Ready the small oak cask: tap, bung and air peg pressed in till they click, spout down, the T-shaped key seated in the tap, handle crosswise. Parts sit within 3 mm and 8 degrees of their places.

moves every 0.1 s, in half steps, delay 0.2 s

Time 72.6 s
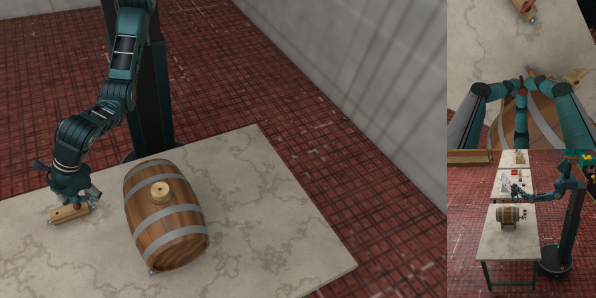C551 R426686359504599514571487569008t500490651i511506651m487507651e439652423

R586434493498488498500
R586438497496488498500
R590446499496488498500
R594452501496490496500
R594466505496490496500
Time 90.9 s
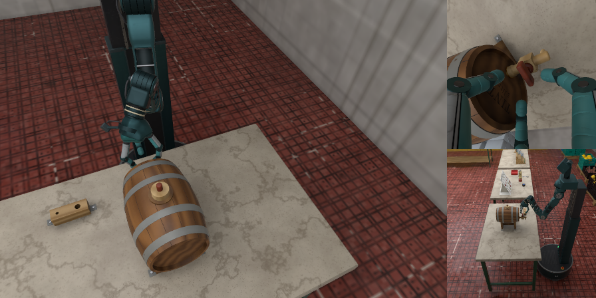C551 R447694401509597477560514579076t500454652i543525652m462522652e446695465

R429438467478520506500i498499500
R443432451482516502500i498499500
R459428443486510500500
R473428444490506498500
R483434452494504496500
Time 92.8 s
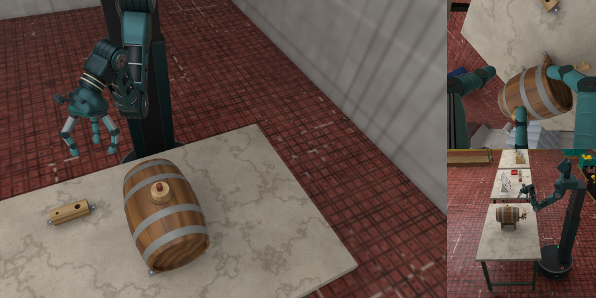C551 R427664383502590456571530564084t500449652i544525652m456525652e439680442

done
